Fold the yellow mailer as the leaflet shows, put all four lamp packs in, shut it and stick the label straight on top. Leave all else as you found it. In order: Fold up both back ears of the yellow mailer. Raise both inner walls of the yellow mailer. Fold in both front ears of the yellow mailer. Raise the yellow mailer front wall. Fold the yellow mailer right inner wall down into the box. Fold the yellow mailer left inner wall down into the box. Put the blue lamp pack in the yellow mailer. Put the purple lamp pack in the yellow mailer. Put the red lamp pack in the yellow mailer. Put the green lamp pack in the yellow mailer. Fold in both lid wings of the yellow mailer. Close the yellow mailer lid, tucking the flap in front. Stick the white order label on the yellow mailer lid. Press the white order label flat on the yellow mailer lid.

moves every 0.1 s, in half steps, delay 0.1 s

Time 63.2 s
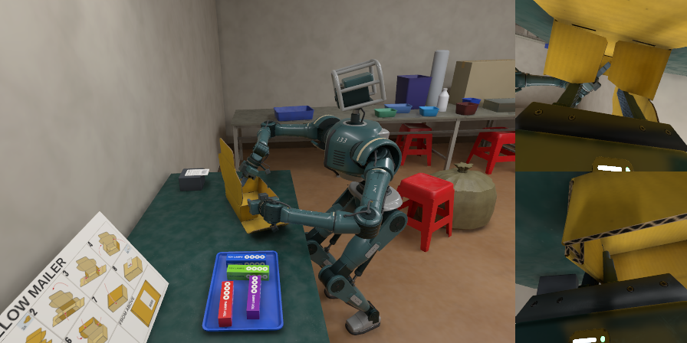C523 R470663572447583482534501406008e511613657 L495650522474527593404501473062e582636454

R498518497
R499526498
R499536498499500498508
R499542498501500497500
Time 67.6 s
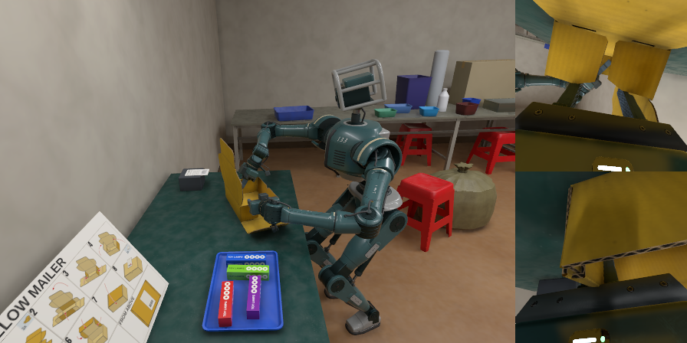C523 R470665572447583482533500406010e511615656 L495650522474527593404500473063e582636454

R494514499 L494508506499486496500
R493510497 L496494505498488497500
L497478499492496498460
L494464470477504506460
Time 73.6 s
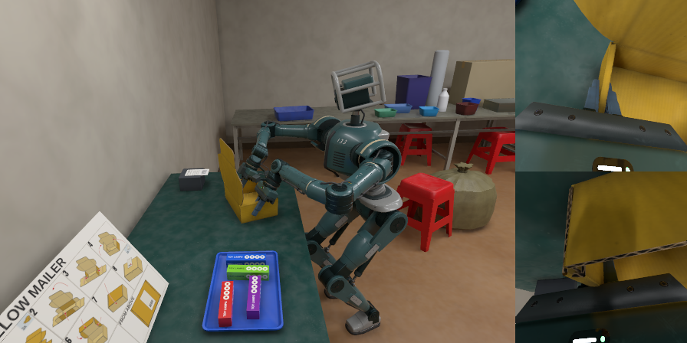C523 R470665572448583481535500406009e511614656 L490662514447582480464500593009e561620464

L500508500
L499514498
L499520498502502499508
L499530498
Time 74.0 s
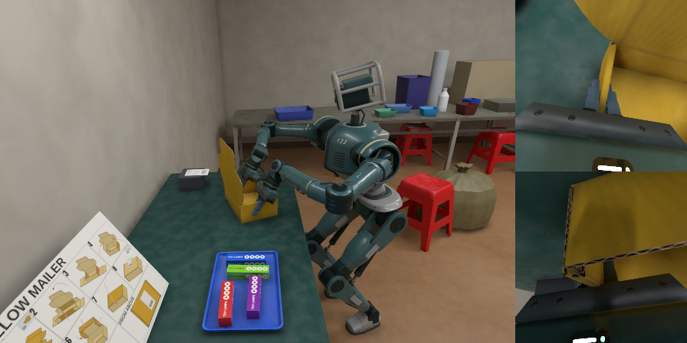C523 R470665572448583481535500406009e511614656 L490662514447582479464501593008e561620464

L499538498
L501542497502500496508
L501546497
L499546498
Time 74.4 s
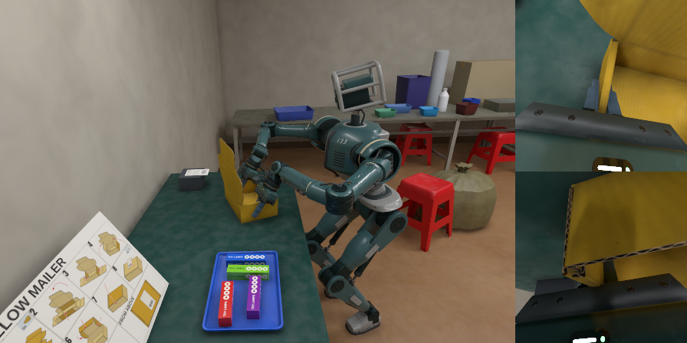C523 R470665572448583481535500406009e511614656 L490664514448583480464500593009e561621464

L499544498
hold
hold
hold
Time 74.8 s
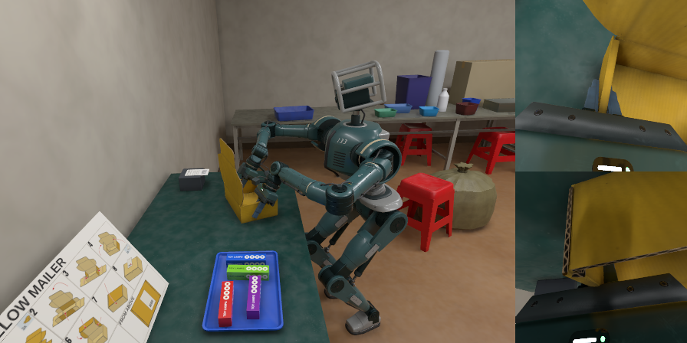C523 R470665572448583481535500406009e511614656 L490665514449584481464500593009e561621464

R494502499499500503521 L496520498498502504520
R491496497 L496500498
R489490498 L496488498
R496480501 L496476498
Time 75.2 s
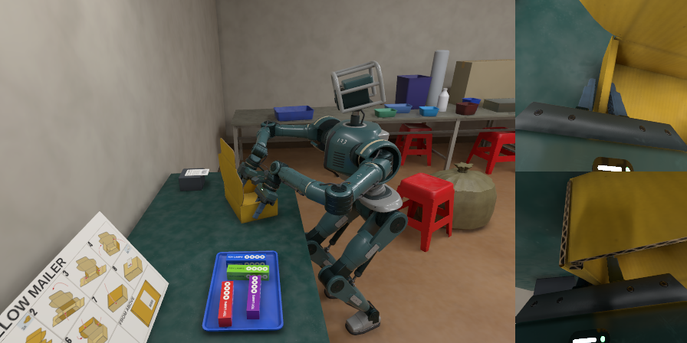C523 R468664571448583481535500406029e511613656 L490664514449584480465501594030e561620464

R501436502 L498438497501500504500
R501394502497500499528 L501404494501500502517
R504378502492508496500 L509404484501504494500
R505376504487516495500 L518422466501508487500
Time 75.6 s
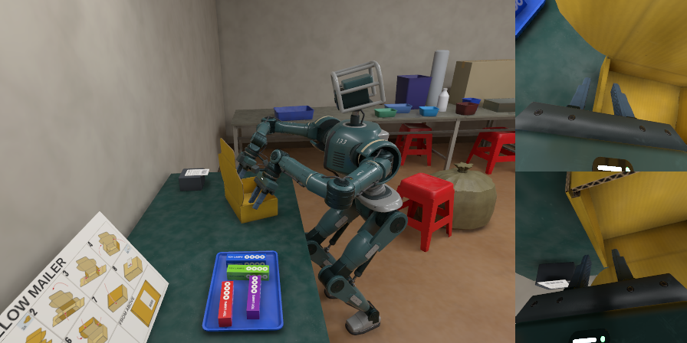C523 R469644572448583479532497405048e512605657 L491647512449584481466501594047e562612463

R509376506479524490500 L529448442503512479500
R511374509469532487500 L538470424503516472500
R511376512463540484500 L546496411504520466500
R511380512462542482500 L550516403504522463500
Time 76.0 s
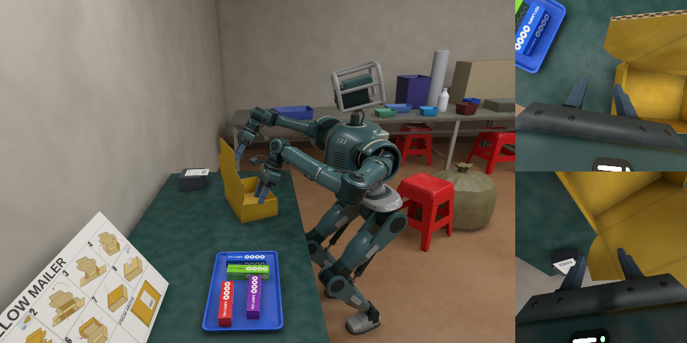C523 R471620573450582474513478403058e514597657 L497639499463592487476504597046e569608458

R509378510461542481500 L551528400506522462500
R509378510460542484500 L550534403507522464500
R511378512460542484500 L544534415506520469500
R511376512460542484500 L538530431505516475500e524502489
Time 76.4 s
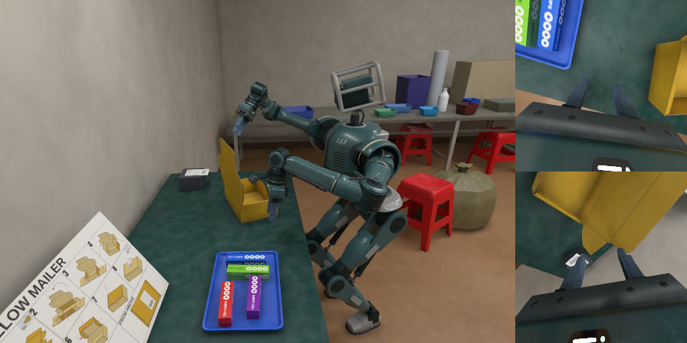C523 R473592576451580465477450417058e516589657 L509645478488599497493503600046e580610451

R511380512459544482500 L525522452504512481500
R512384514458544480500 L516514467502508489500
R510406515458544478500 L509510484501504494500
R510424515455546473500
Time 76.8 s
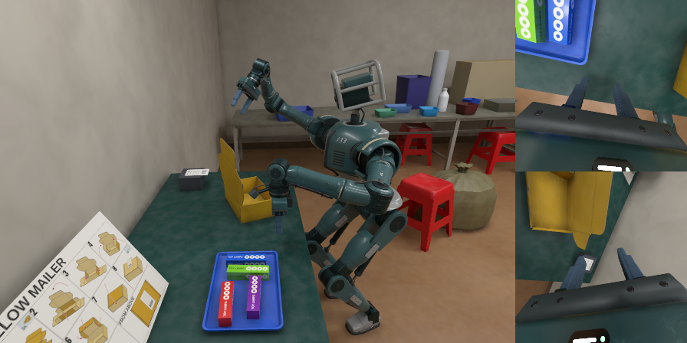C523 R475566579449575457445434449058e519578655 L514649468499600500502500600046e584611449

R513454515452546468500
R513476515449548464500
R514490517447548461500
R514496517447548461500
